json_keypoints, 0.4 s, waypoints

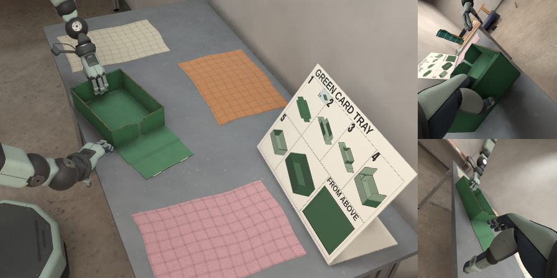R 432 -322 89, 20 29 -94, 54 77 35, 81, tips 13 -10 103, 18 90 104, 3 90 105, -10 90 102. L 484 78 28, 2 -4 -100, -28 96 -4, 3, tips 14 -38 101, 17 -54 104, 3 -54 103, -10 -53 101. Base. Camera 413 -1219 982, 25 69 -68, 95 -32 2
{"right": {"points": [407.7, -357.5, 200.7, 404.6, -360.9, 70.7, 458.6, -283.9, 106.3], "thumb": [12.9, -10.2, 103.1], "index": [17.8, 89.6, 104.0], "middle": [3.4, 89.6, 105.3], "ring": [-10.1, 90.0, 102.2]}, "left": {"points": [482.2, 83.0, 147.9, 481.0, 89.3, 27.5, 487.4, 67.2, 28.5], "thumb": [14.2, -38.3, 101.5], "index": [17.1, -54.0, 103.9], "middle": [3.2, -53.9, 103.1], "ring": [-10.3, -53.3, 101.3]}, "base": [0.0, 0.0, 0.000]}

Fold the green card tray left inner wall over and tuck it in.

{"right": {"points": [407.8, -357.3, 200.6, 404.7, -360.7, 70.6, 458.7, -283.7, 106.2], "thumb": [13.2, -10.9, 103.7], "index": [17.9, 89.7, 103.4], "middle": [3.4, 89.7, 105.3], "ring": [-10.2, 89.5, 102.1]}, "left": {"points": [496.4, 97.8, 146.3, 495.9, 103.7, 26.0, 499.2, 83.9, 26.7], "thumb": [18.7, -67.8, 80.9], "index": [17.0, -35.1, 96.3], "middle": [3.8, -46.5, 100.3], "ring": [-9.7, -49.2, 100.3]}}
